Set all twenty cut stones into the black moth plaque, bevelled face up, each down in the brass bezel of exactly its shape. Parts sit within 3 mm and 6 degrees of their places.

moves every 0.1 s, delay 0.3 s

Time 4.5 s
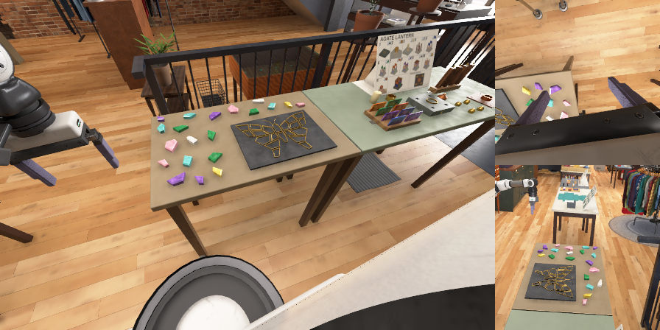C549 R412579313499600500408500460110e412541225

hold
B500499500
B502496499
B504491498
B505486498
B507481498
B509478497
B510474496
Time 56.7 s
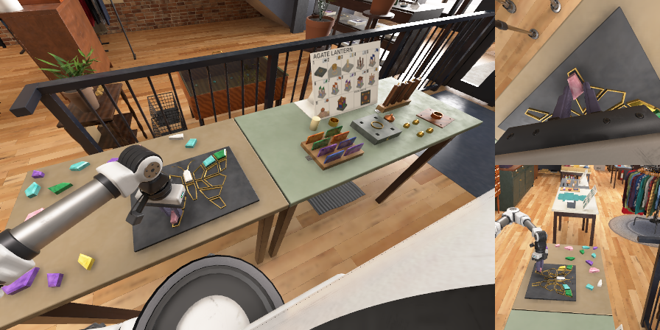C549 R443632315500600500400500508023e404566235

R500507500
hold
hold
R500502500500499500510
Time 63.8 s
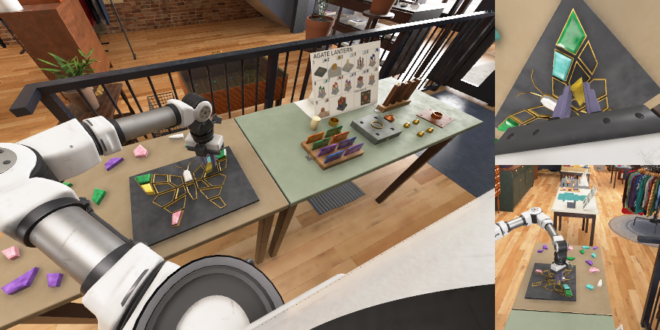C549 R470628366500600499600500490023e418553294

R502507503
R499507500
R500505499
hold
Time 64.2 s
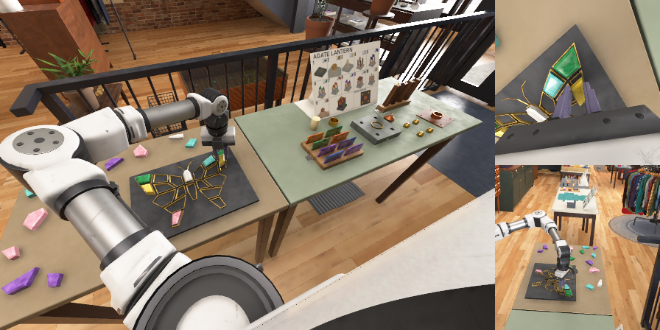C549 R475630371500600500600500504023e422555300

hold
hold
R499504501
R499509501
R499512500
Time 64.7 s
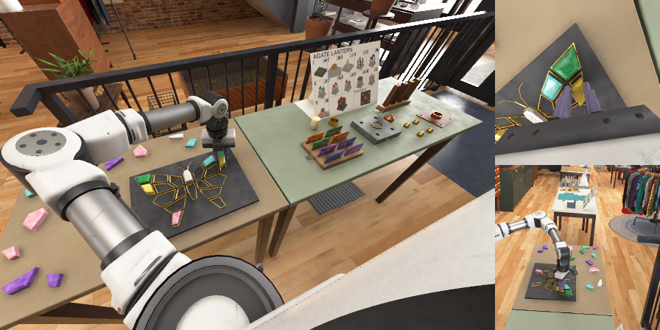C549 R475632371500600500600500503023e422555300

R500511500
hold
R500503500
hold
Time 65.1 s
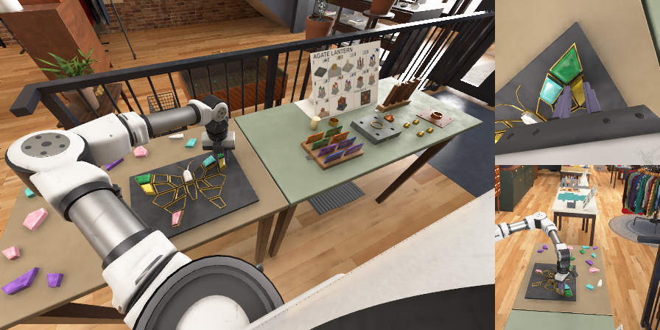C549 R475636371500600500600500503023e422557301

hold
R500502500500500500510
R500502500500500500507
hold
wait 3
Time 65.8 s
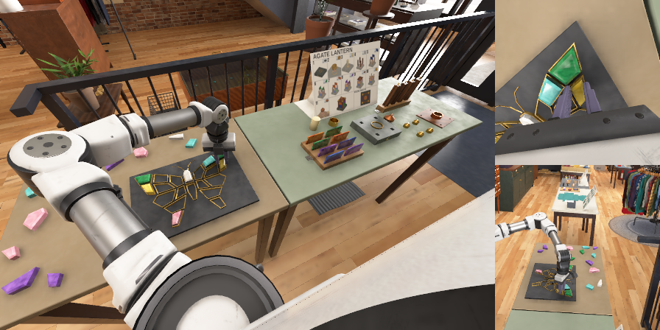C549 R475636371500600500600500503024e422557301

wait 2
R500490500
R498482500
R491484497500498500500
R481492493500495500532
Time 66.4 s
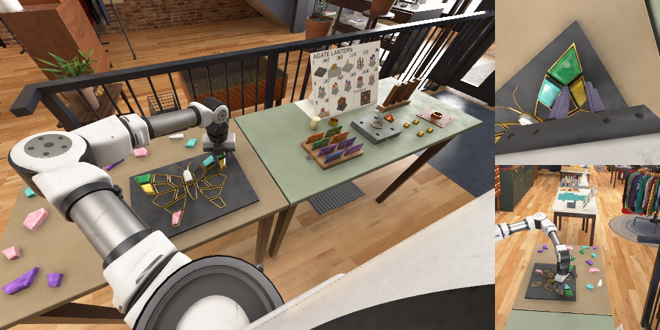C549 R475636371500600500600500503030e422557301

R463494487499491500500
R448493482499487500500
R439495478500484500500
R436499477500483500500
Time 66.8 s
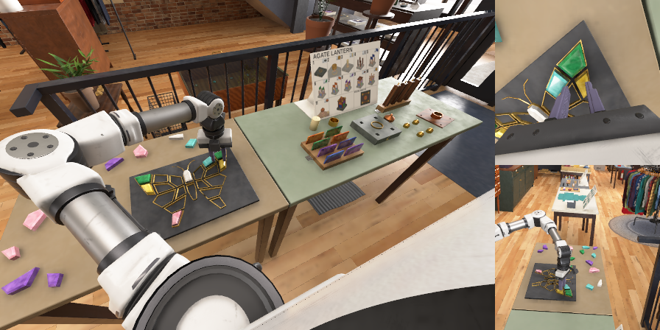C549 R469630369500600500600500508030e418554294

R435500478500484500500
R436500478500484500500
R436500477500483500500
R436501477500483500500
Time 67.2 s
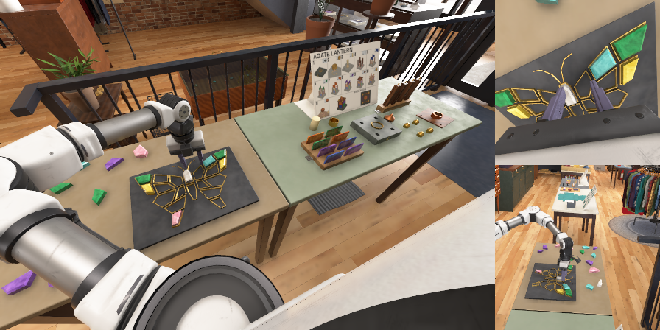C549 R443629360500600500595500531061e410552276

R436501478500484500500
R436500478499484501500
R435500477499484501500
R436502477500484501500
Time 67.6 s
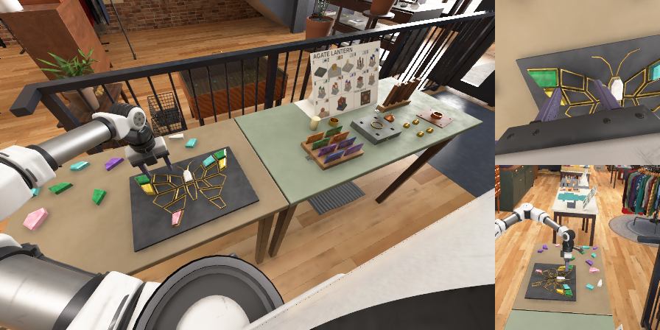C549 R415629350500600500585499553062e406553261

R437504478500484500500
R442506480500485500500
R456507485500489501500
R473505491500493501500
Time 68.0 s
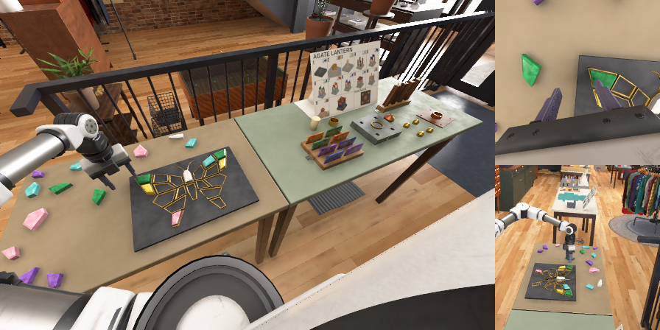C549 R388629341500600500570500572062e405555253

R488505496
R497506499
hold
hold
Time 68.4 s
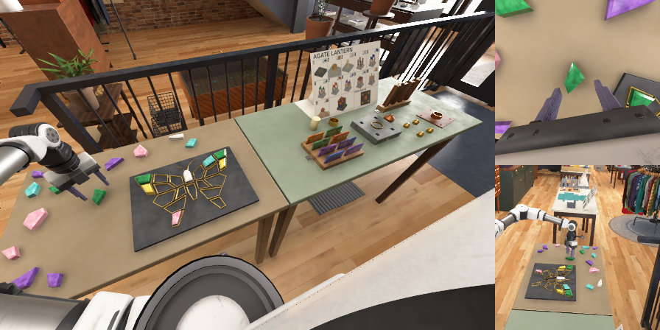C549 R371632335500600500558500581062e404558252

R500500500
hold
R500501500
R502507500
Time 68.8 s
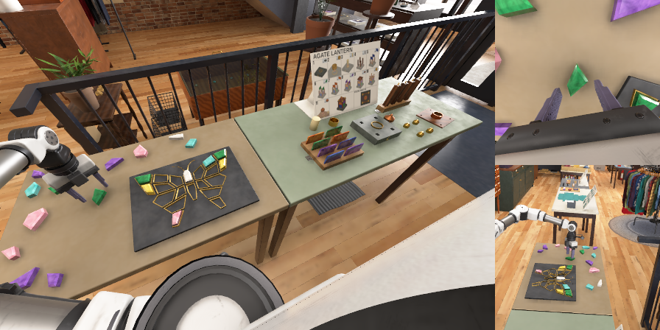C549 R371633335500600500558500581062e404558252

R503513499
R502514499
R500510499
R500506500
hold
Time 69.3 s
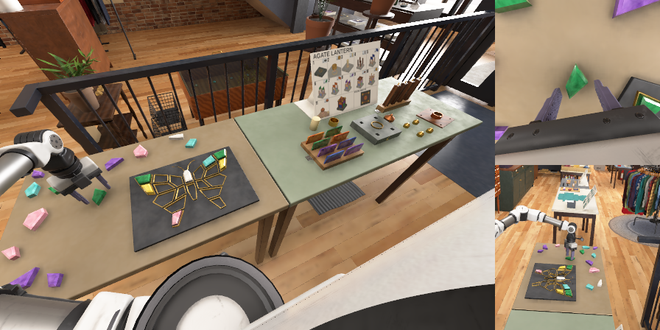C549 R372637334500600500558500581062e404560252

hold
R500500500500500500469
hold
hold
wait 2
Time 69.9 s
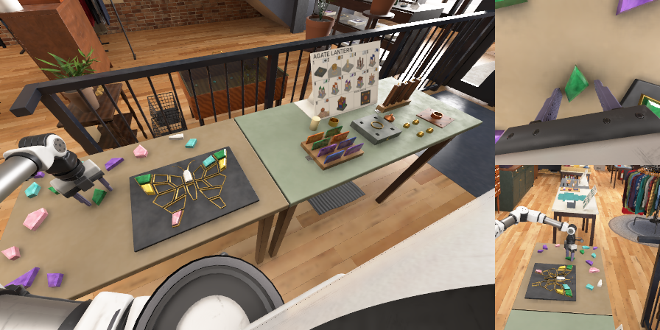C549 R372639334500600500558500581062e404561252

hold
hold
hold
R500491500
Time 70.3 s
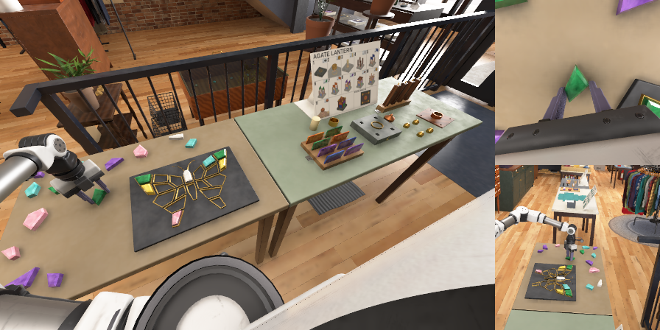C549 R372639334500600500558500581043e404561252

R501483501
R507477502500502500500
R517477504500506500500
R533482509500511500500
R548488513500515500500e502492501
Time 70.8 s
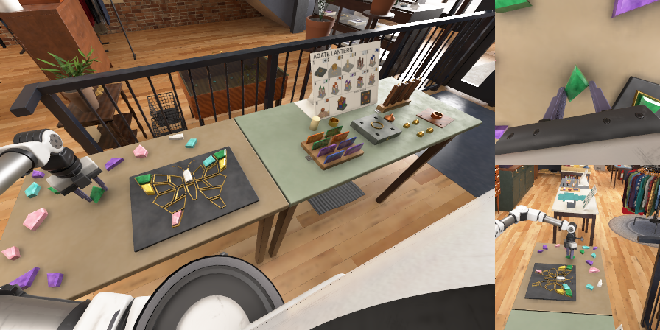C549 R373633335500600500559500581043e404558252

R556495515500518500500
R558499515500519499500
R558499516500520499500
R559499516500520500500
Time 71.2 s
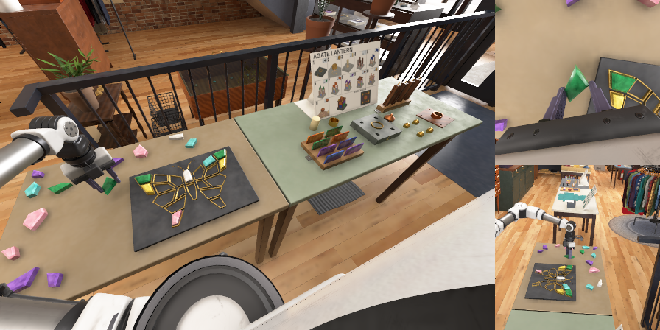C549 R391627340499600500575501567043e405553252

R559500515500519500500
R559500515500519499500
R558500515500519499500
R558500515500519499500
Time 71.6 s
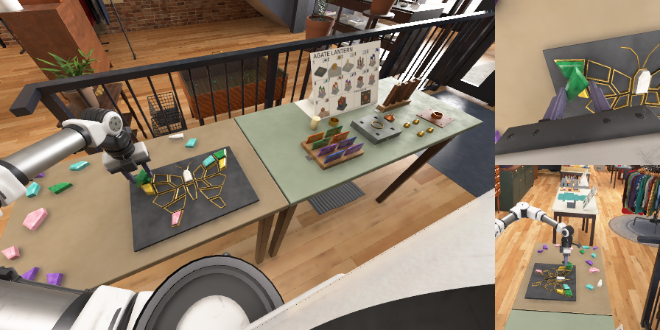C549 R416627346499600500591501542043e406551259

R559500516500519500500
R559500516500519500500
R557501515500519500500
R553502513500518499500
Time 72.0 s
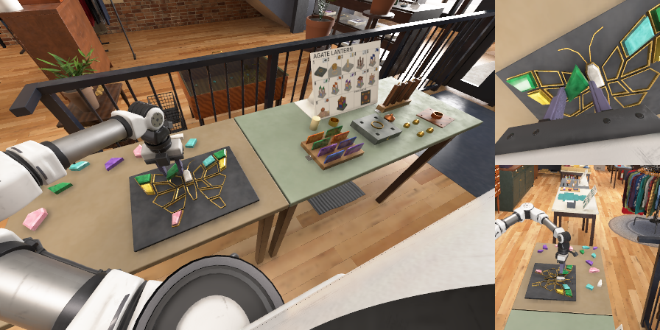C549 R441627353500600500599500515043e409551271

R539502510500513499500
R524502506500508500500
R511505503
R504507501
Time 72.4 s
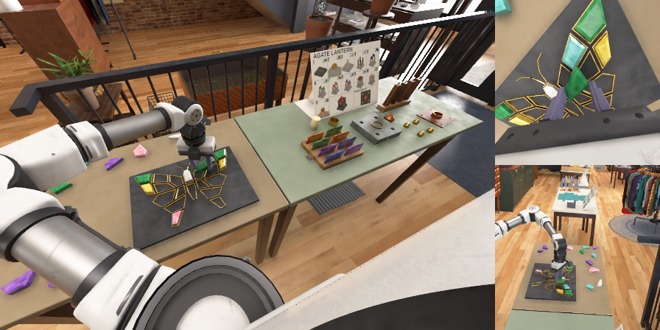C549 R463628359500600500600500490043e414552285

R500507500
R499504500
R500502500
hold
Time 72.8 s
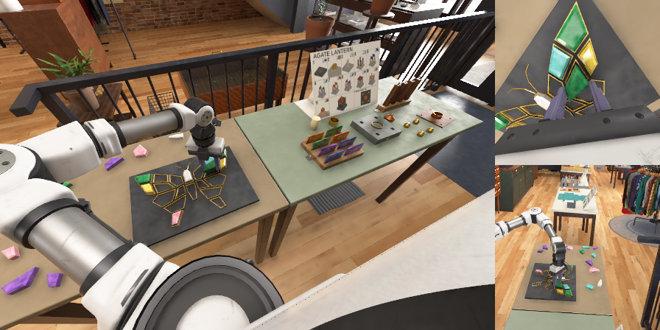C549 R466631359500600500599500487043e415553288

R500500500
hold
R500500500
R500505500
R499510500500501500500
R499512500
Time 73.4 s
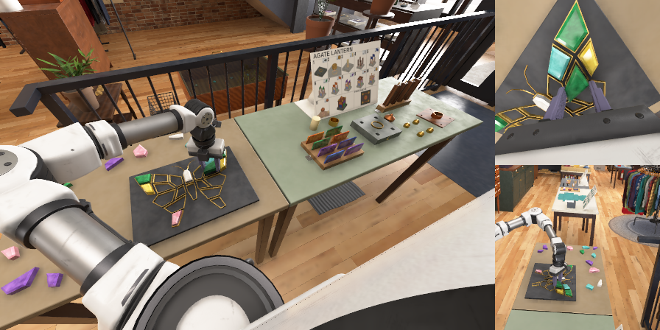C549 R466631359500600500599500487043e415553288

R500510500
R501506500
hold
hold
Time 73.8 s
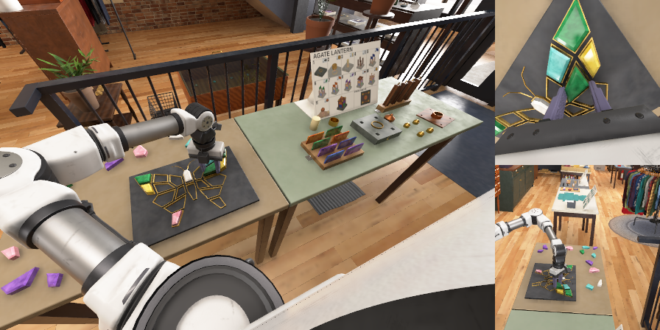C549 R466635359500600500599500487043e415555289

R500502500500500500510
R500502500500500500506
hold
hold
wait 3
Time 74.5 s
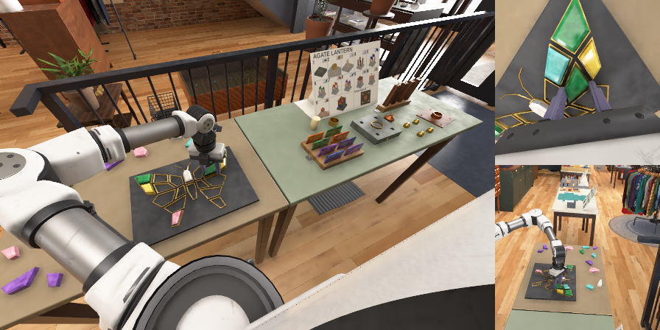C549 R466636360499600500599501487049e415556289

hold
R500490500
R500479500
R500474500
R500477500
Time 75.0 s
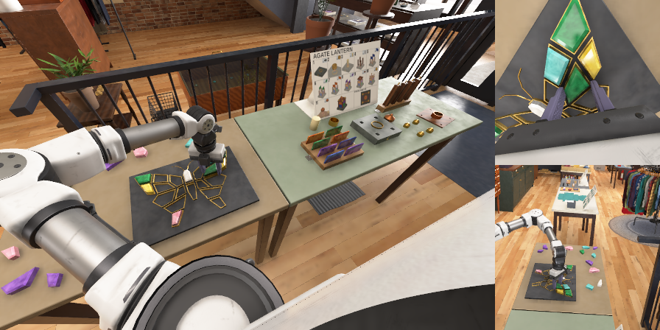C549 R466636359500600500599500487049e415555289

R499486500
hold
hold
hold
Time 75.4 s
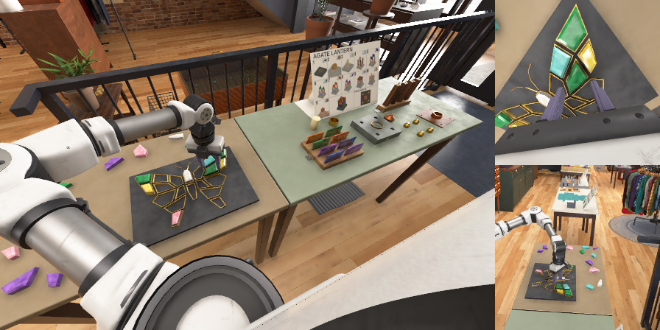C549 R466626359499600500599501487049e415550287

B500501500
B501505500
B503510500
R500500500 B505515500
B506520500
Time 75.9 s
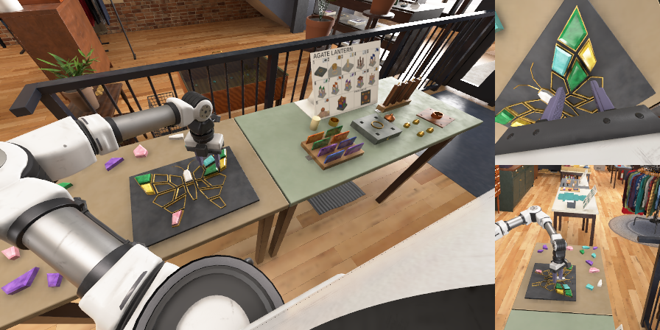C549 R466626359499600500599501487049e415550287

B507524500
B508528500
B509532500
B510536500
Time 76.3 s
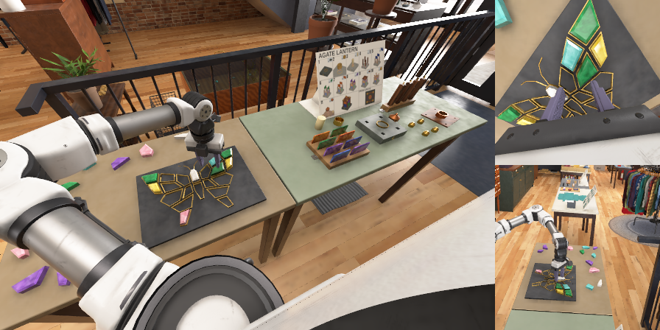C549 R466626359499600500599501487049e415550287

B511539501
B512540501
B513542500
B513543500
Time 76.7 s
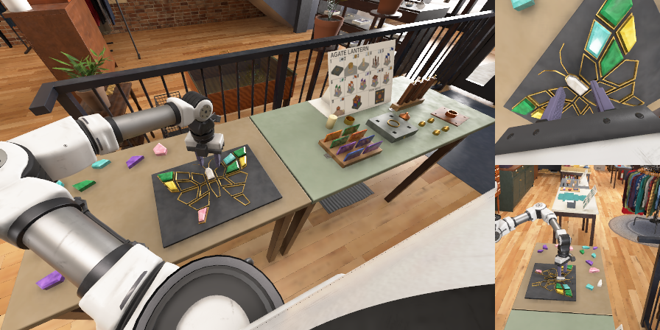C549 R466626359499600500599501487049e415550287

B513544500
B512543501
B512543500
B512541500
